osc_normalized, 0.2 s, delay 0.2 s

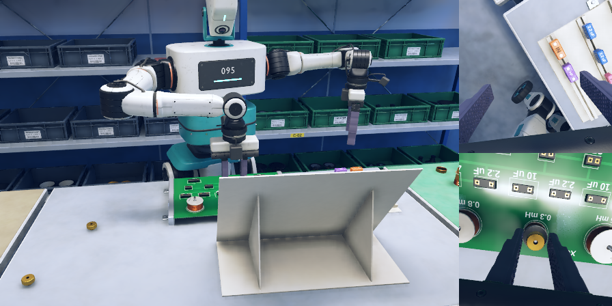R 433 -101 886, 0 0 -100, 27 96 0, 36. L 330 390 958, 0 0 -100, 80 -60 -1, 128. Base. Camera 1311 -487 1423, -85 36 -40, 39 92 0

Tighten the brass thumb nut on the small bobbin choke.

[0.000, 0.000, 0.002, 0.002, -0.001, 0.650, 0.43, 0.000, 0.000, 0.000, 0.000, 0.000, 0.000, -1.00, 0.000, 0.000, 0.000]
